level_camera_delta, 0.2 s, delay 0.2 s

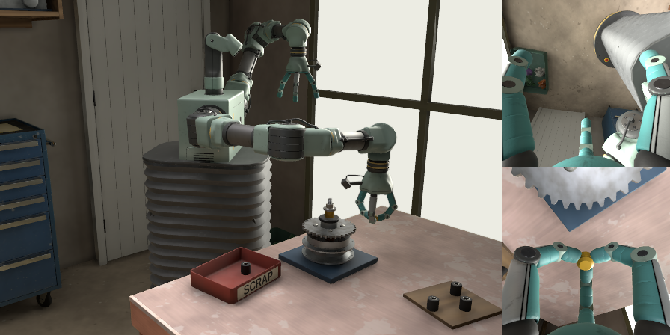R 349 521 1354, -1 100 1, 38 0 93, 14, tips 0 -16 132, 13 7 132, -13 7 132. L 176 238 1947, 0 100 0, -17 0 -99, 142, tips 0 82 147, 71 -41 147, -71 -41 147. Base. Camera 636, 0 26 97, 100 0 0

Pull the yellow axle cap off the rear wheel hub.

R558571511500498499486t500510494i488492490m512491491 L500500500 B500500500
